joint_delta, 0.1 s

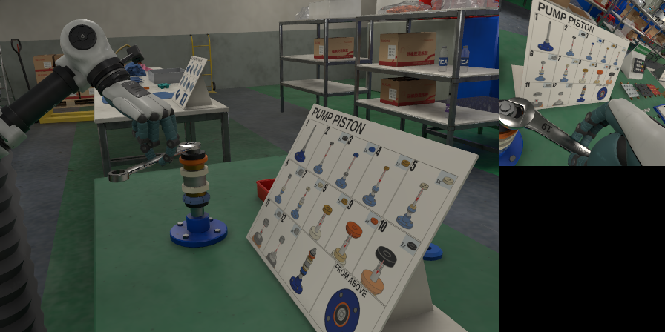R joints 4 18 120 -10 -97 50, 415 -372 1002, 7 1 -100, 65 -76 4, 14, tips 16 31 125, 23 60 126, 6 60 125, -10 43 56, -22 42 51. Torso joints 444. Base. Camera 265 -1150 1209, 36 89 -29, 92 -39 -4

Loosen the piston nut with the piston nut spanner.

R513479492479496482486t504531487i497482493m499487494r500500500l500500500 B500500500
